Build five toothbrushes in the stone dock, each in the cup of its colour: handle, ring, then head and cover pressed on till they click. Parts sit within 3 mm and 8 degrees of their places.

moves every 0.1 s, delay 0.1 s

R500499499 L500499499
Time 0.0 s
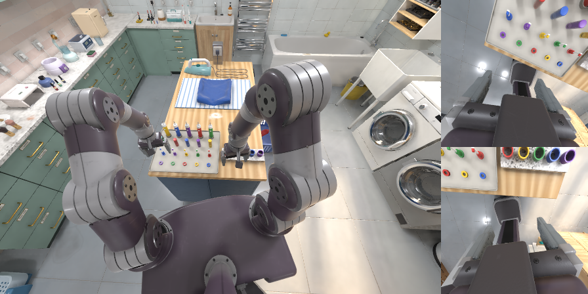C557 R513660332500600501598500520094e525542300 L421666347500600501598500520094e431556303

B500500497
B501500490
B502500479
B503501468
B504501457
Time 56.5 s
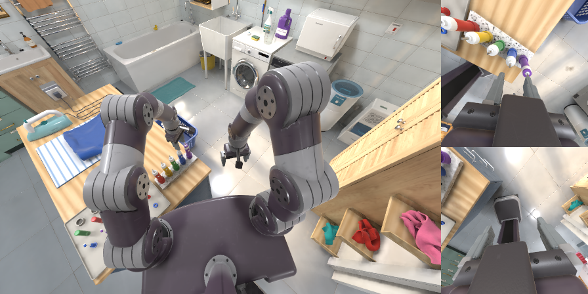C557 R513661332500600500598500520094e525542299 L442671360500600501535499594043e443564311

L475511453
L476516454
L476518454
L477520455
L478522456
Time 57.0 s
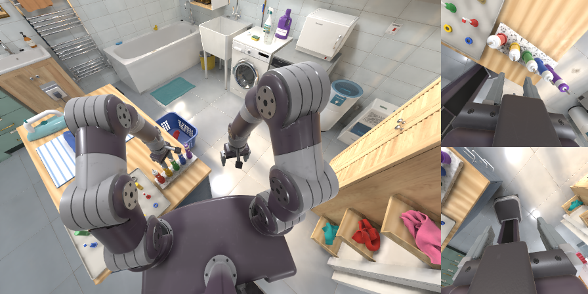C557 R513661332500600500598500520094e525542299 L429677336500600500535500594043e435559303

L478524456
L478525457
L478526458500500500500
Re500500501 L479527458e472522491
L480528459
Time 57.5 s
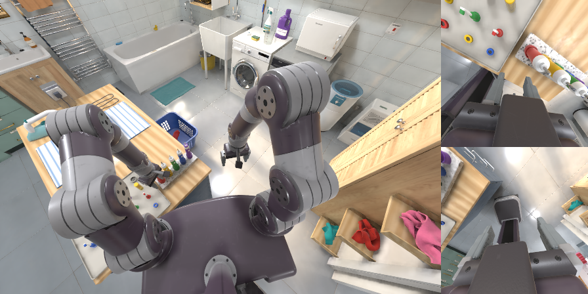C557 R513660332500600500598500520094e525542300 L417690315500600500535500594043e422565301

L480528461
L483523468
L488517478
L495509487
L499503495
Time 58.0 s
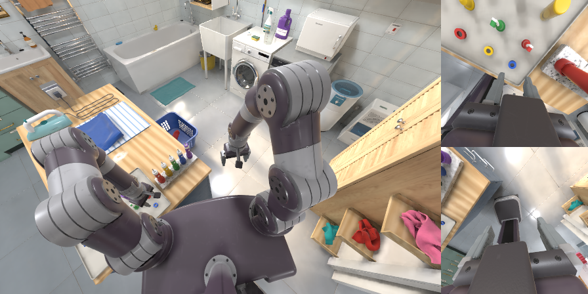C557 R513660332500600501598500520094e526542300 L407703297500600500535500594043e409577294

hold
hold
hold
hold
L501513499
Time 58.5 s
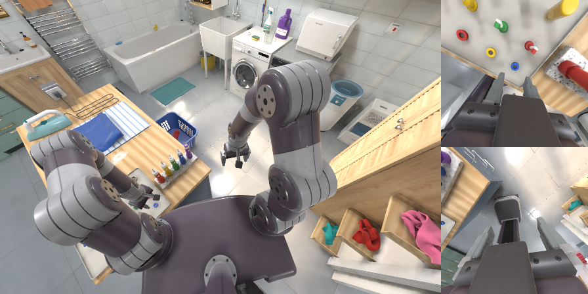C557 R513660332500600501598500520094e525542300 L406704296500600500535500594043e408578294

L501527500
L500536500
L501536500
L501529499
L501519499
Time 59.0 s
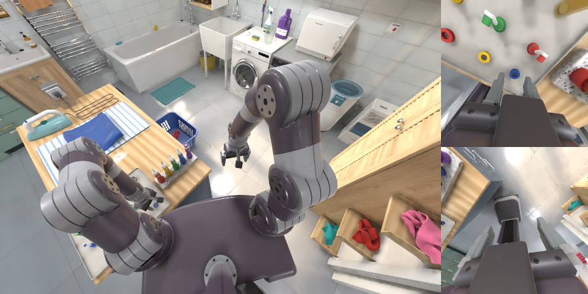C557 R513660332500600501598500520094e526542300 L407718296500600500535500594043e405591298

L501509499
L501502499
hold
L501499499500500500476
hold
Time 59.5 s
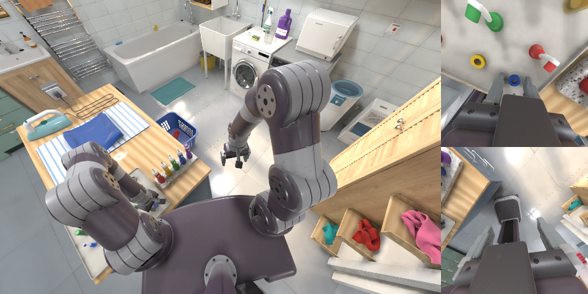C557 R513660332500600501598500520094e525542300 L406723296500600500535500594043e404597299

hold
hold
L500497499
L501484500
L502468502
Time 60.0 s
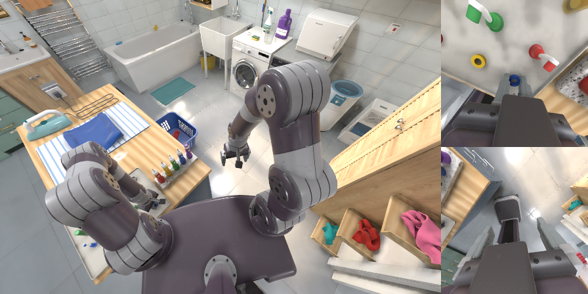C557 R513660332500600501598500520094e526542300 L407722296500600500535500594023e404597299

L504454507
L507448513
Re500500499 L510448521e522450502
L513451527e528456500
L516456533e533464495
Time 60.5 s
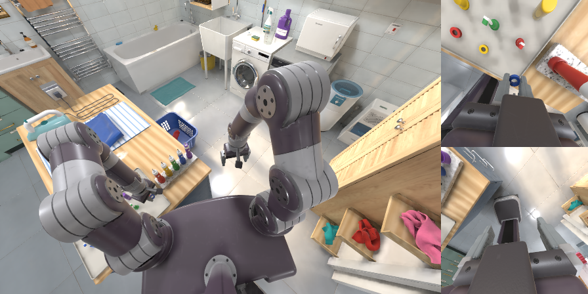C557 R513660332500600501598500520094e525542300 L410699303499600500535500594023e412575298

L518460537
L520464541
L522469543
L523474546
L524477548
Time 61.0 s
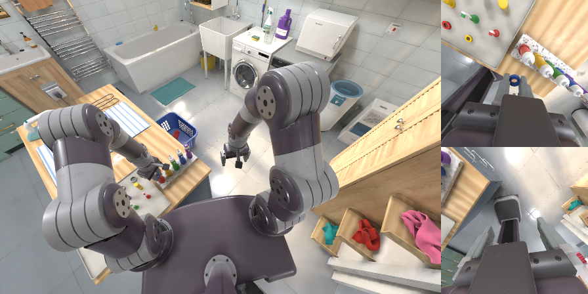C557 R513660332500600501598500520094e525542300 L420680324499600500535501594023e428560297

L525482550
L525487551
L525493551
L525499549501500500500
L522504542
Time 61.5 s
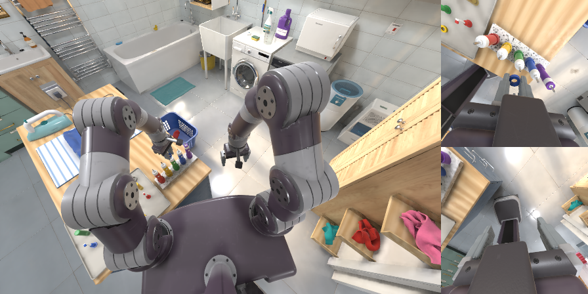C557 R513660332500600501598500520094e525542299 L433673350500600499535501594023e437562305

L516507531
L509505517
hold
hold
hold
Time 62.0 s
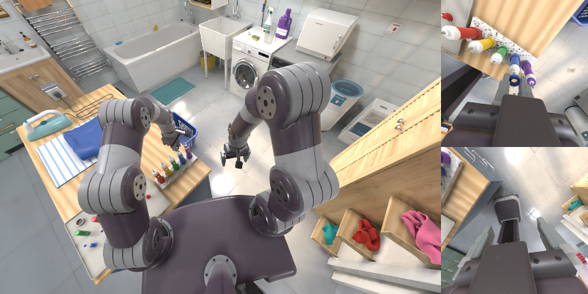C557 R513660332500600501598500520094e525542299 L439675360500600500535500594023e441569312

L501507499
L501514499
L501516499
L501514499
L500510498
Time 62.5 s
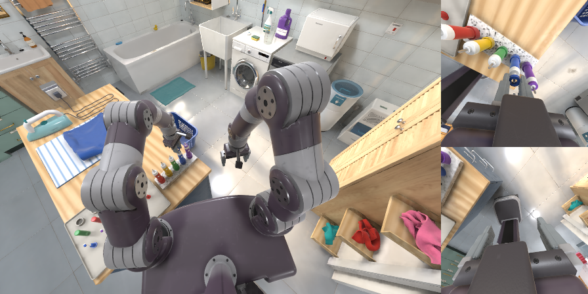C557 R513660332500600500598500520094e525542299 L439681360500600500535500594023e441572314

L500507498
L500506499
L500507499
L500505499
hold
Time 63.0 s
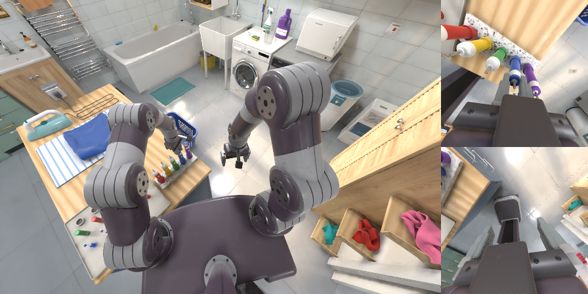C557 R513660332500600501598500520094e525542299 L439685360500600500535500594023e441575316

hold
L500501499500500500520
hold
hold
hold
L500490498
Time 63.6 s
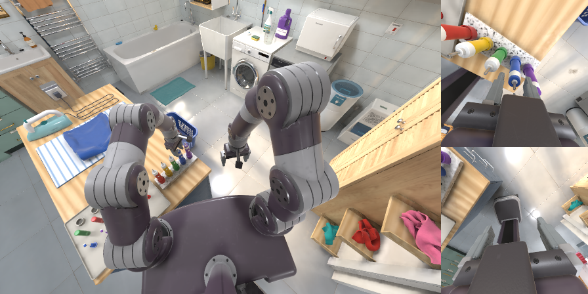C557 R513660332500600500598500520094e525542299 L439686360500600500535500594043e441575316

L499475497
L494465489
L486463477
L478472465
L472484456
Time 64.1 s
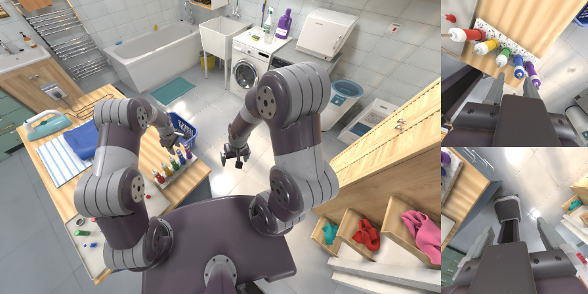C557 R513661332500600500598500520094e525542299 L436674356500600501535500594043e439565309

L469496451
L469503451
L470507452
L470510451499500500500
L470512451
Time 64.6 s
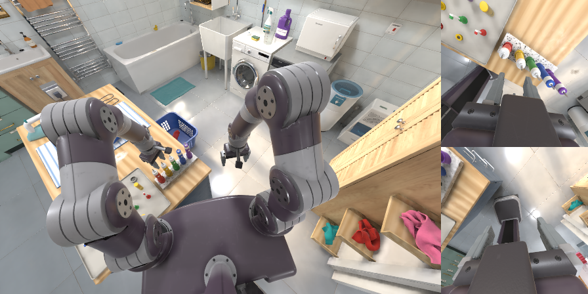C557 R513660332500600500598500520094e525542300 L420671333500600501535499594043e431556296

L471513452
L471515451
L471516452
L471516453
L471517453
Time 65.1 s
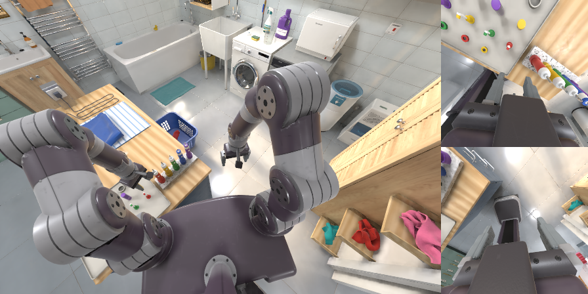C557 R513660332500600500598500520094e525542300 L404679309500600501535499594043e418557288

L471518453
L472519453
L472518454
L472519453500500500500
L472520453
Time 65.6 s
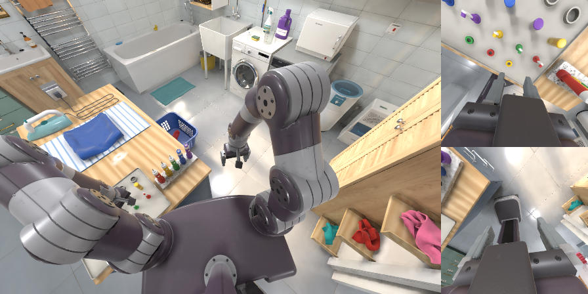C557 R513660332500600501598500520094e526542300 L389689286500600500535500594043e401564277

Re500500501 L471520454e475521465
L472520455
L473520455
L476519458
L480516466
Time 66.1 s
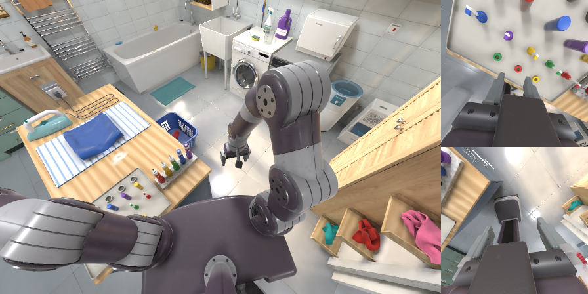C557 R513660332500600501598500520094e526542300 L373699263501600501535499594043e387574260

L487510478
L495504489
hold
hold
hold
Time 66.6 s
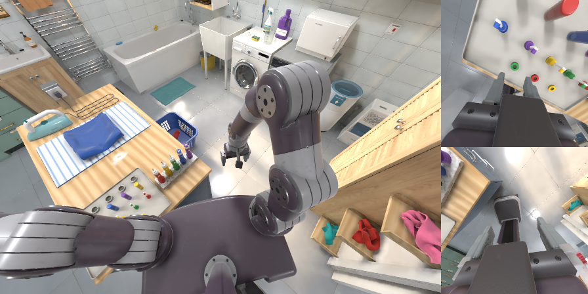C557 R514660332500600501598500520094e526542300 L367704253500600500535500594043e383579252

hold
L500513500
L501527500
L502536500
Re500500501 L501537500e495537500
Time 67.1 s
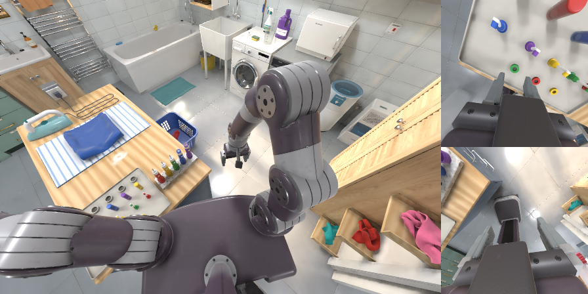C557 R513660332500600501598500520094e526542300 L367710253500600500535500594043e381585252

Re500500502 L501530500e501531500
Re500500502 L502519500e504521500
L502508500e502509500
Le500503500
hold
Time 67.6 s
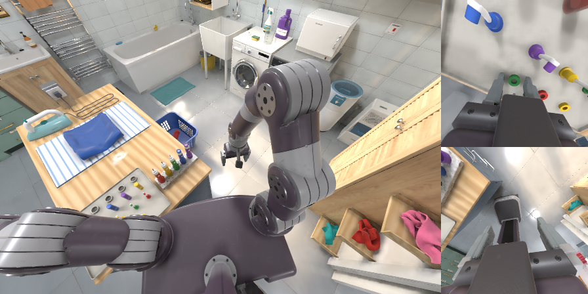C557 R514660332500600501598500520094e526542300 L367723253500600500535500594043e380598252

L501499499500500500476
hold
L501499500
hold
L501497500
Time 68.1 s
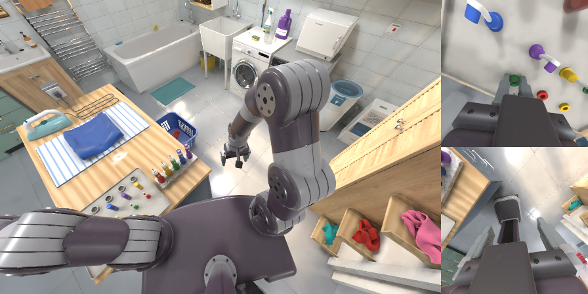C557 R514660332500600501598500520094e526542300 L367723253500600500535500594023e380598252

L502484502
L505469507
L511460516
L517457525
L522459533
